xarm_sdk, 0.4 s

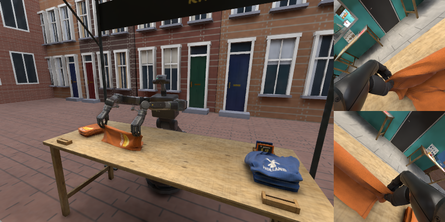R 674 -267 125, 0 0 -100, 100 1 0, 2, tips 14 37 125, 20 54 126, 3 53 126, -13 47 122, -27 49 110. L 710 93 129, 0 0 -100, -100 0 0, 1, tips 17 -44 122, 21 -60 126, 4 -59 125, -13 -54 122, -28 -56 109. Base. Camera 1568 746 545, -88 -41 -22, -42 91 0
right.set_servo_cartesian([673.6, -266.9, 125.1, -179.9, 0.0, 90.3])
right.set_gripper_position(17)
right.move_thumb(14.3, 36.6, 125.2)
right.move_index(20.5, 53.6, 126.4)
right.move_middle(2.8, 53.5, 126.0)
right.move_ring(-13.0, 46.9, 122.0)
right.move_little(-27.2, 48.7, 109.6)
left.set_servo_cartesian([710.4, 93.0, 128.9, 179.9, 0.1, -89.7])
left.set_gripper_position(6)
left.move_thumb(17.4, -43.8, 121.6)
left.move_index(21.0, -60.3, 125.5)
left.move_middle(3.8, -58.5, 125.0)
left.move_ring(-12.6, -54.4, 122.2)
left.move_little(-27.7, -55.5, 109.0)
base.move(0.0, 0.0, 0.0)

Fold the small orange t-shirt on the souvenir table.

right.set_servo_cartesian([647.3, -266.9, 99.7, -179.9, 0.0, 89.8])
right.set_gripper_position(0)
right.move_thumb(17.7, 64.3, 113.8)
right.move_index(19.6, 38.3, 120.3)
right.move_middle(4.2, 44.3, 121.8)
right.move_ring(-12.9, 47.6, 121.2)
right.move_little(-27.1, 48.7, 109.6)
left.set_servo_cartesian([683.1, 92.9, 101.8, 179.9, 0.1, -90.2])
left.set_gripper_position(0)
left.move_thumb(17.4, -57.8, 115.6)
left.move_index(20.1, -48.3, 120.9)
left.move_middle(4.2, -53.1, 122.6)
left.move_ring(-12.6, -53.8, 122.0)
left.move_little(-27.6, -55.5, 109.0)
